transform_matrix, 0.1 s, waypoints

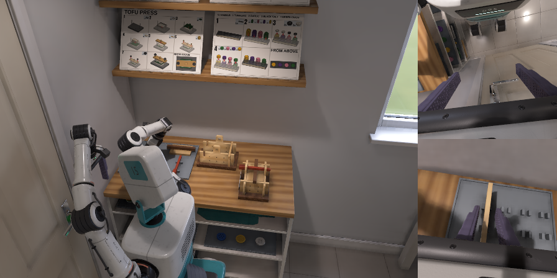R 371 -561 69, 59 5 -81, 8 -100 0, 36. L 304 -30 315, 0 0 -100, 0 100 0, 128. Base. Camera -367 827 1242, 20 -79 -58, -97 -24 -1
right matrix: 0.807 0.078 0.586 0.371 0.061 -0.997 0.049 -0.561 0.588 -0.004 -0.809 0.069; gripper: 0.036
left matrix: -1.000 -0.001 0.000 0.304 -0.001 1.000 -0.001 -0.030 0.000 -0.001 -1.000 0.315; gripper: 0.128
base: 0.000 0.000 0.000

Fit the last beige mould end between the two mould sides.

right matrix: 0.808 0.069 0.585 0.370 0.054 -0.998 0.044 -0.560 0.587 -0.004 -0.810 0.070; gripper: 0.000
